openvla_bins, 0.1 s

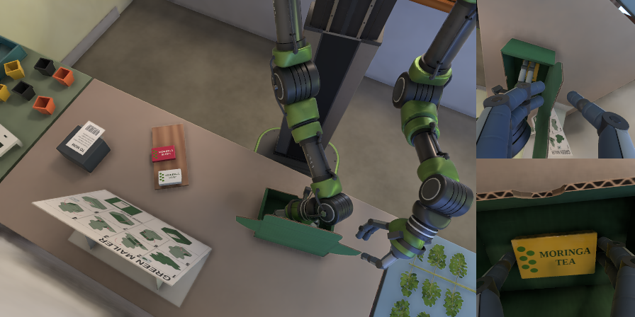R 180 208 1075, 0 43 90, 96 26 -12, 115, tips 0 -67 146, 12 66 147, -12 66 147. L 323 222 846, -47 36 80, -6 90 -44, 32, tips 0 25 146, 12 -24 146, -12 -24 146. Base. Camera 1936, 1 -44 -90

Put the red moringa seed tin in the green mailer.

127 128 127 128 128 128 236 128 128 128 128 128 128 128 128 128 128 128 128 128 128 128 64 128 128 128 128 128 128 128 128 128 128 128 128
